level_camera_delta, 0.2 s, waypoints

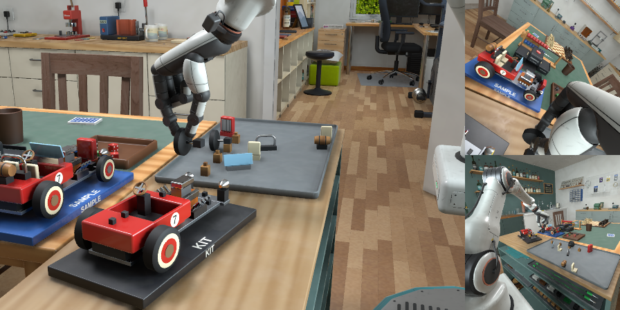R -96 244 959, 0 100 1, -89 0 46, 3, tips 21 48 176, 23 79 178, 9 64 89, -14 61 79, -31 60 72. Base. Camera 1137, 0 30 95, 100 -1 0

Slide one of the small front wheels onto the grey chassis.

R489504447500503500497t502513496i502488496m500500500r500500500l501500500
